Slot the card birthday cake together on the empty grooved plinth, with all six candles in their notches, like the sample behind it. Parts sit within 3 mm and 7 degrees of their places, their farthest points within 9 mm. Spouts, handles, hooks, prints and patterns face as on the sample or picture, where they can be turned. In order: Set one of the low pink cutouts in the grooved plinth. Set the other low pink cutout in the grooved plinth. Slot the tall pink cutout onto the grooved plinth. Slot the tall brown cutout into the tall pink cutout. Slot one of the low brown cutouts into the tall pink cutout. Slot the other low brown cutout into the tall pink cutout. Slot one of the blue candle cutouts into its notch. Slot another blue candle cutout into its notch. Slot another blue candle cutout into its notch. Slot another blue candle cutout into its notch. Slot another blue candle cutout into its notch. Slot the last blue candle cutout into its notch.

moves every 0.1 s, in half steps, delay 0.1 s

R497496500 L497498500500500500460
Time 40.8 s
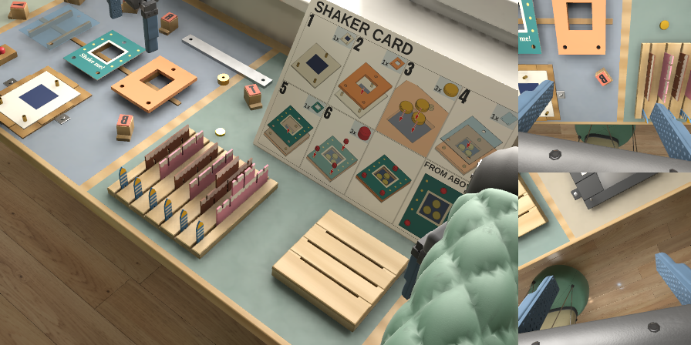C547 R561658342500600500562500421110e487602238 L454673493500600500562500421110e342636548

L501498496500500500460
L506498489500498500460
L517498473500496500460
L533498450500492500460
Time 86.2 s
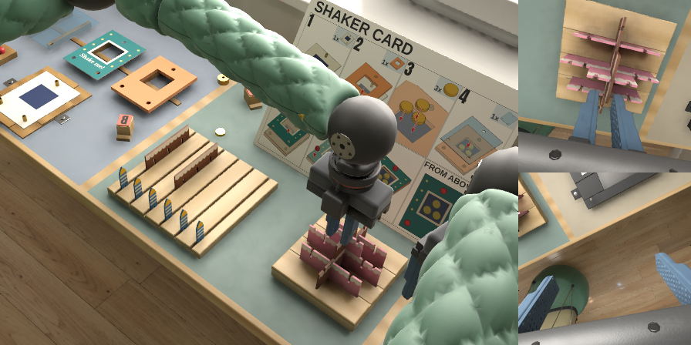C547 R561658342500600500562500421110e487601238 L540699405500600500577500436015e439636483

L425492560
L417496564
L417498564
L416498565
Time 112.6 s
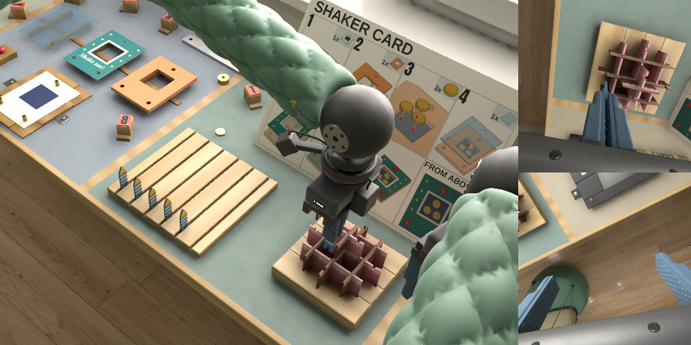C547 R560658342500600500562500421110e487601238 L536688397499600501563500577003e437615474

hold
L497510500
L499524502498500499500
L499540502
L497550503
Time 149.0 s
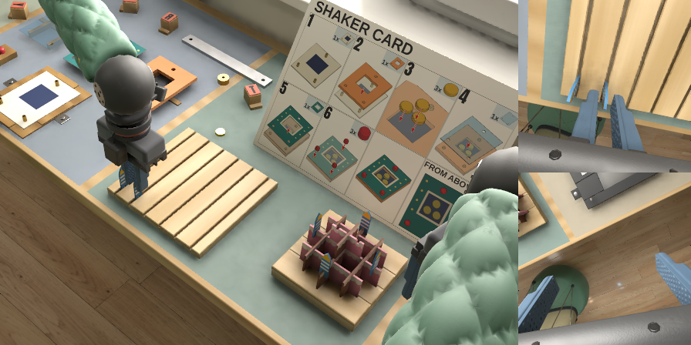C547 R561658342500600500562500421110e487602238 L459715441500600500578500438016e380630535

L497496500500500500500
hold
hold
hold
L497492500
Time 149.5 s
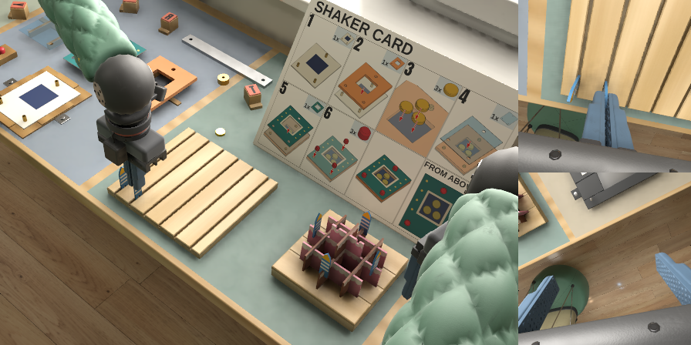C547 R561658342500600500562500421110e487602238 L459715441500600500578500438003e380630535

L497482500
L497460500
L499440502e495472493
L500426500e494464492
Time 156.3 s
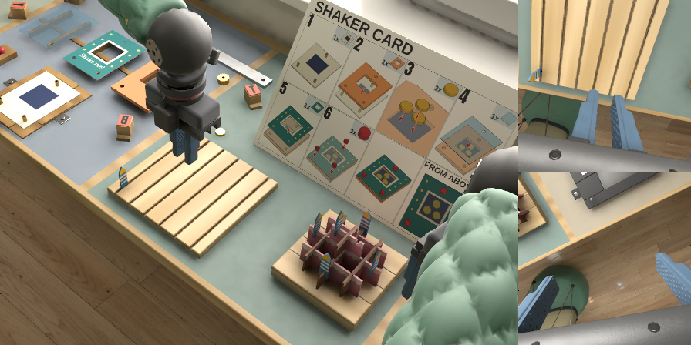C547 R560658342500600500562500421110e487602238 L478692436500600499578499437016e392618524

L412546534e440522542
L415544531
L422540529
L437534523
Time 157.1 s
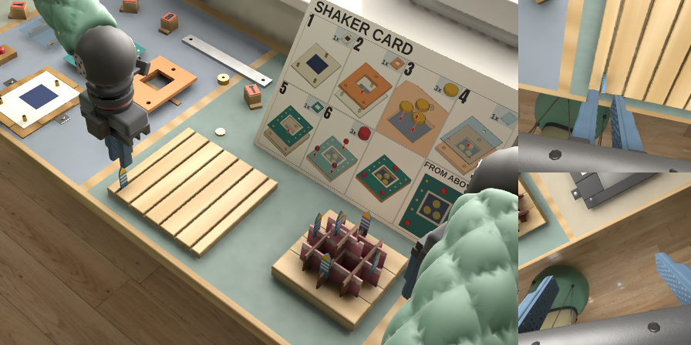C547 R561658342500600500562500421110e487602238 L452706447500600500578500438016e369626539

hold
hold
L497504500
L497512500
L497522500e510512500
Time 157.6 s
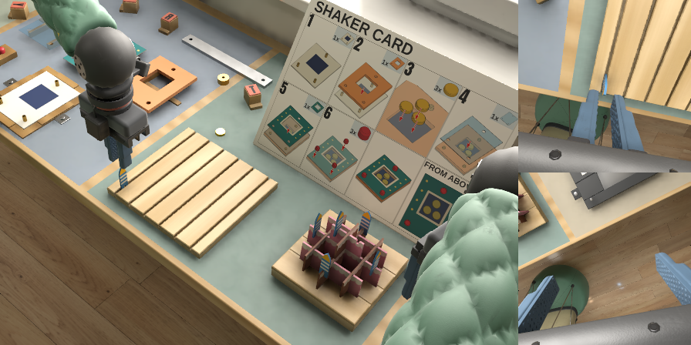C547 R560658342500600500562500421110e487602238 L452707447500600500578500438016e369627539

L497528500e513516500
L497528500e512518502
L497522500e509514502
L497512500
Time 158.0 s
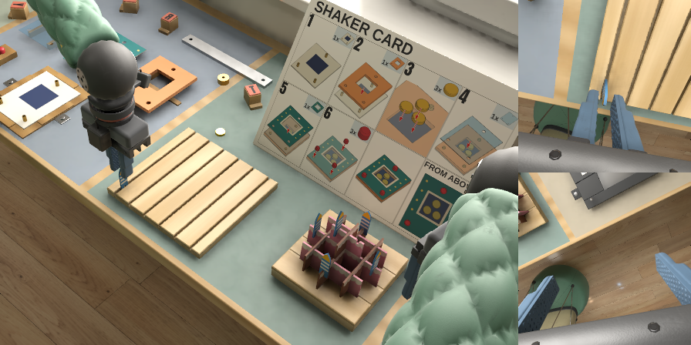C547 R561658342500600500562500421110e487602238 L452714447500600500578500438016e371629539

hold
L497500500
L497498500498500499484
hold
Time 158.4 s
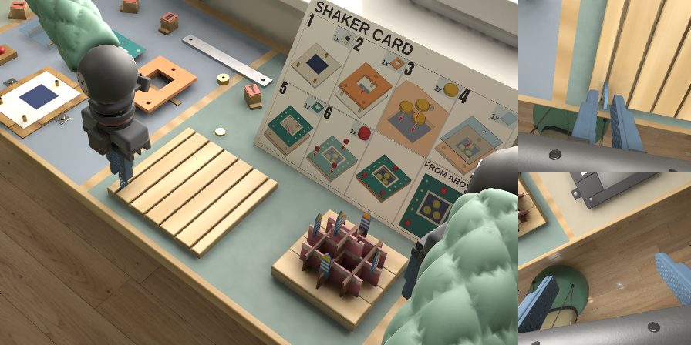C547 R560658342500600500562500421110e487602238 L452715447500600500578500438016e371630539

L497498500500500500500
hold
hold
hold
hold
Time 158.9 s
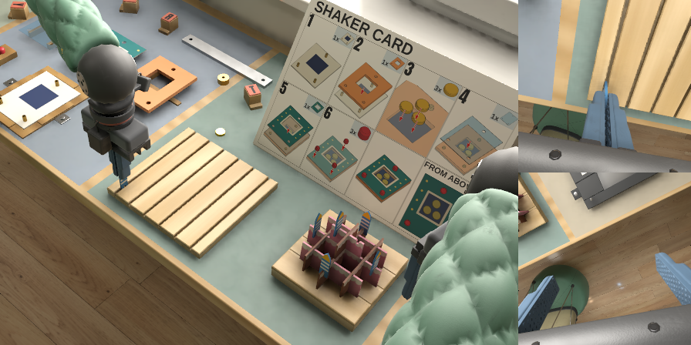C547 R561658342500600500562500421110e487602238 L452715447500600500578500438003e371630539

L497490500
L500480500
L505456497
L518434491
L538426482e533462475
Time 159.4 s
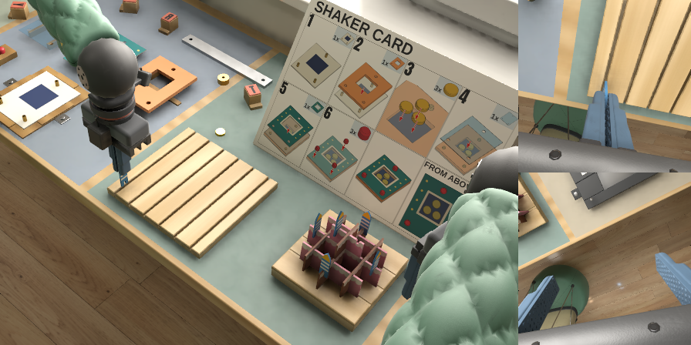C547 R561658342500600500562500421110e487602238 L452710447500600500578500438003e370628539

L561424473
L573426467
L576430467
L576432467
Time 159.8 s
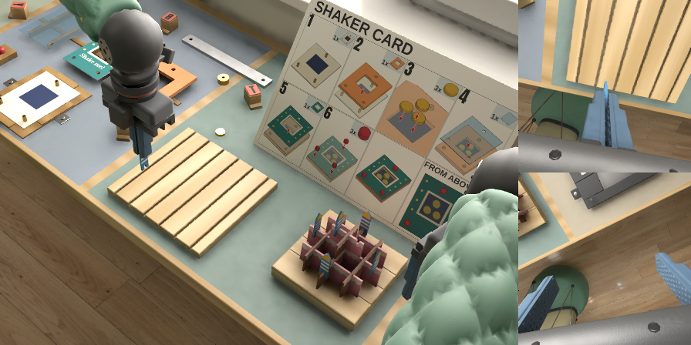C547 R561658342500600500562500421110e487602238 L465694441499600500578500438003e380620532

L578432465e570474449
L582446463e573478446
L591458461e581486439
L594478458
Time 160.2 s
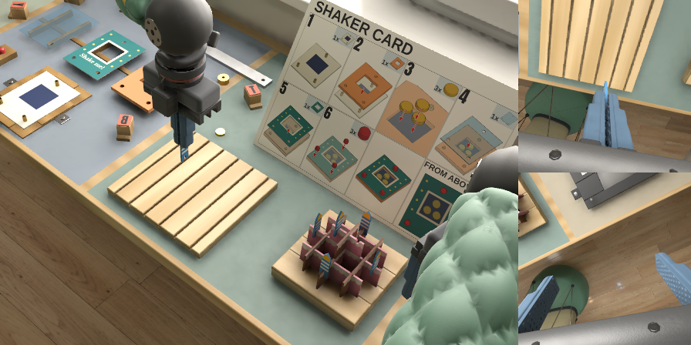C547 R561658342500600500562500421110e487602238 L480682434499600500578500438003e393613521

L597490458500502497500
L595498459
L595498459e584516429
L594498458e580514424
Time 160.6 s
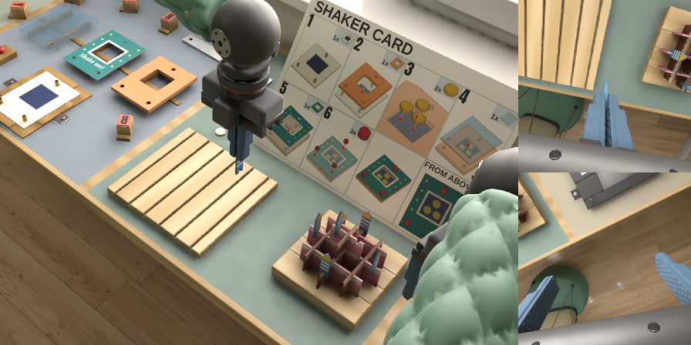C547 R561658342500600500562500421110e487602238 L505678424499600499578500437003e410614508

L594498458501500498500
L595500459
L595498459
L590498463
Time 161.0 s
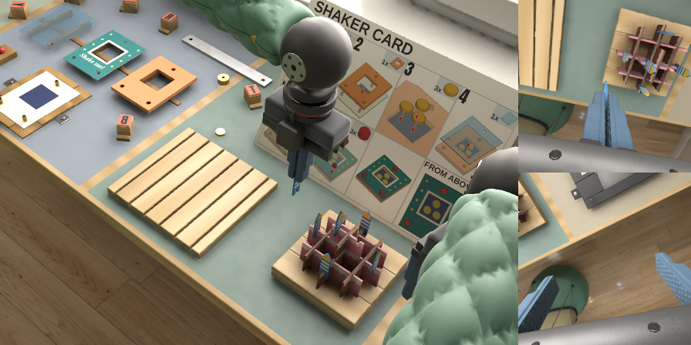C547 R561658342500600500562500421110e487602238 L526678414499600500578501437003e426616492

L583498465
L564498472
L544498481
L523496491
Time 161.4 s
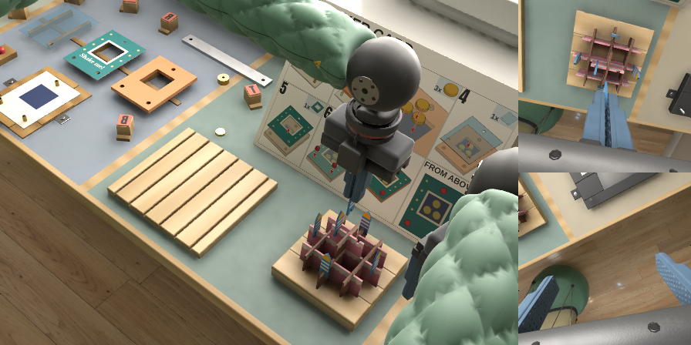C547 R561658342500600500562500421110e487601238 L544678406499600500578501437003e438620476

L508496496
L502496501
L499498502
hold
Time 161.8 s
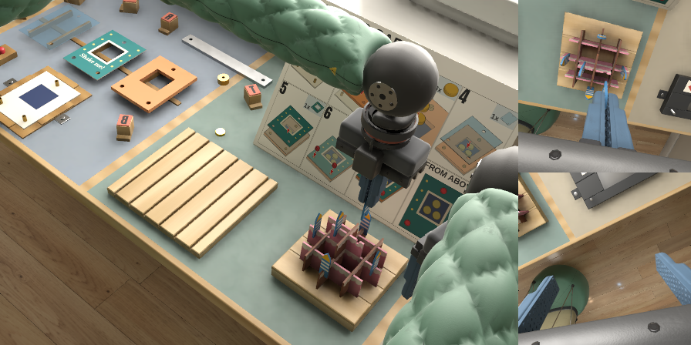C547 R560658342500600500562500421110e487601238 L548678405500600500578500437003e440621472

hold
hold
hold
L497506500e511514486
L497516500500502500500e510516488
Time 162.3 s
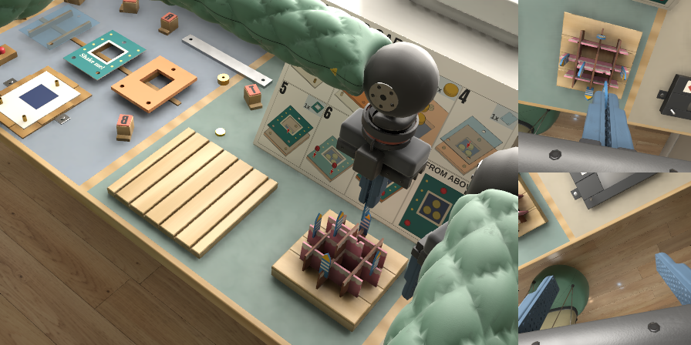C547 R561658342500600500562500421110e487601238 L548678405500600500578500437003e440621472

L497532500
L497544500
L497548500
L497542500
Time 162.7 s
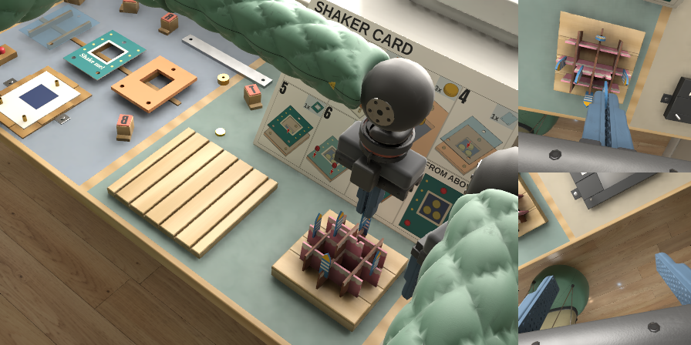C547 R561658342500600500562500421110e487601238 L548686405500600500577500436003e441624472

L494534501
L496524499
L497516500
L497512500
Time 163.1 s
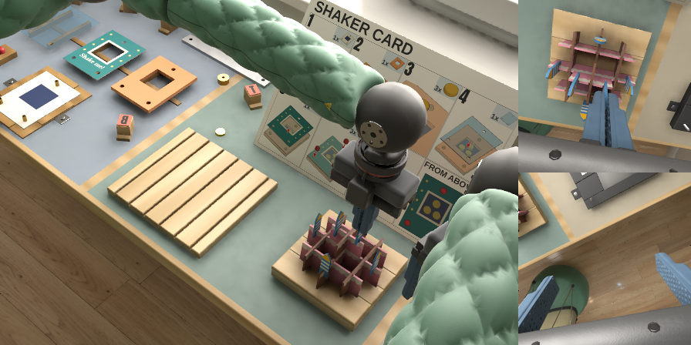C547 R561658342500600500562500421110e487601238 L548693405500600500577500436003e441628473

L497510500
L497510500
hold
hold
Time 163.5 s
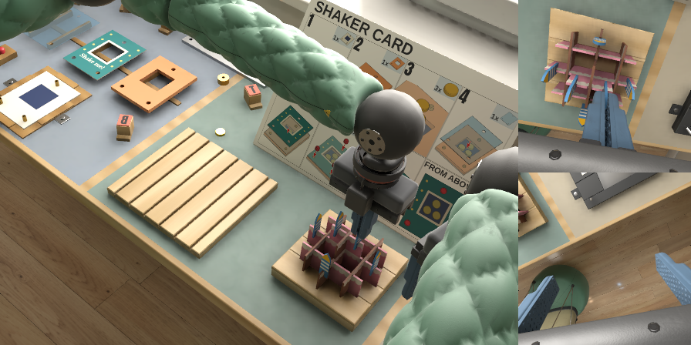C547 R560658342500600500562500421110e487601238 L548696405500600500577500436003e442630474

L497500500499500502513
L497498500
hold
hold
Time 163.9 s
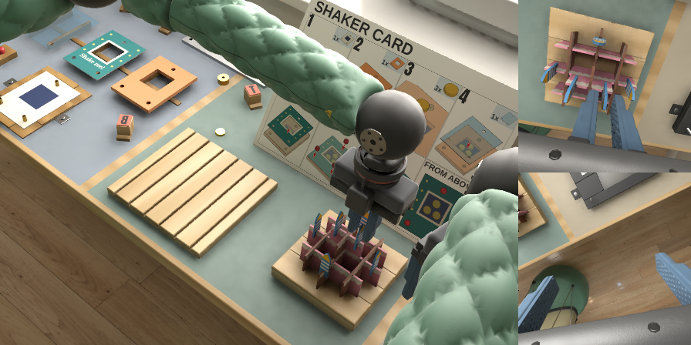C547 R561658342500600500562500421110e487601238 L548697405499600500577500436016e442630473

hold
hold
hold
hold
L497490500
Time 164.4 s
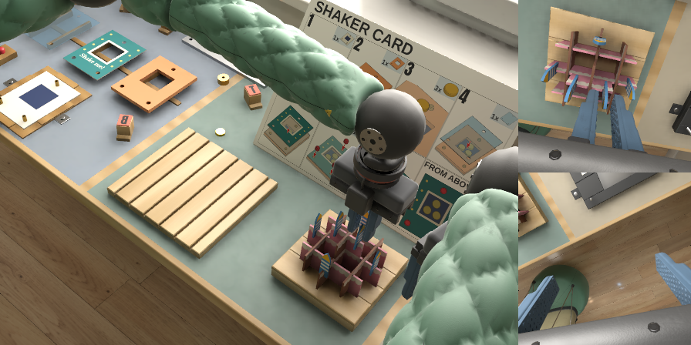C547 R560658342500600500562500421110e487601238 L548696405499600499577500436016e442630474

L497478500
L494456501
L490438500
L479424494e492468491
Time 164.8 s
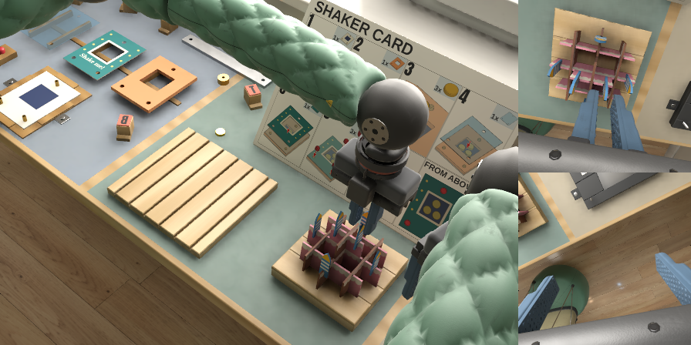C547 R561658342500600500562500421110e487601238 L548690405499600499577500436016e441628473

L466422488501500498534
L462438487
L463460488
L475480493
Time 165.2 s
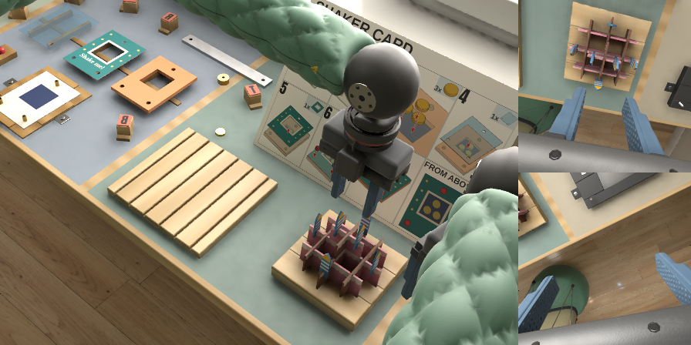C547 R560658342500600500562500421110e487601238 L541676402500600500577500436050e437618475

L487492497
hold
L496496499
hold
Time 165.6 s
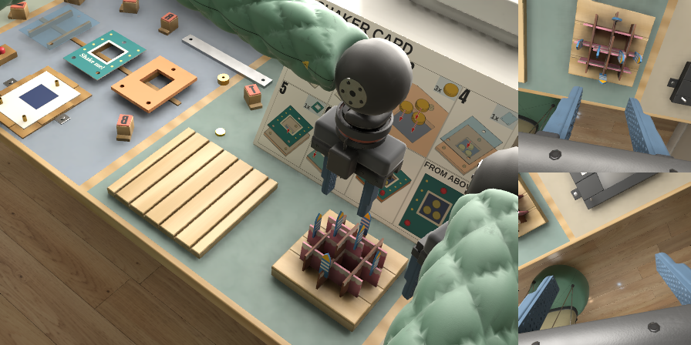C547 R561658342500600500562500421110e487601238 L539675401500600500577500436050e436617476

hold
hold
hold
hold
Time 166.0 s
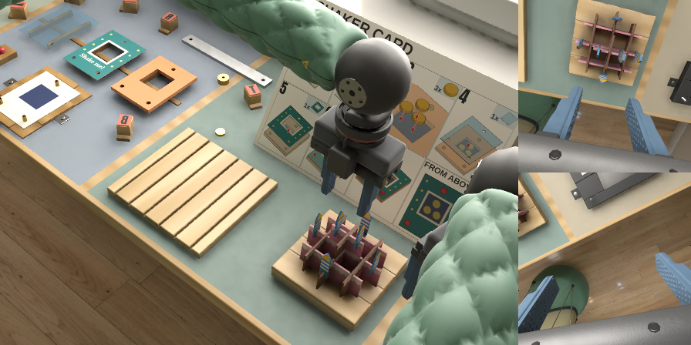C547 R560658342500600500562500421110e487601238 L539675401500600500577500436050e436617476

hold
hold
hold
hold
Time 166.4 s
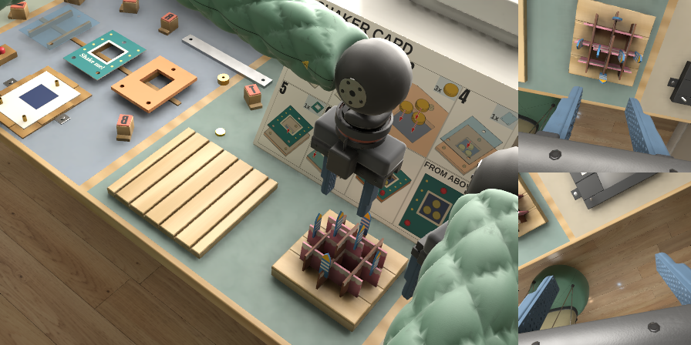C547 R561658342500600500562500421110e487601238 L539675401500600500577500436050e436617476

done
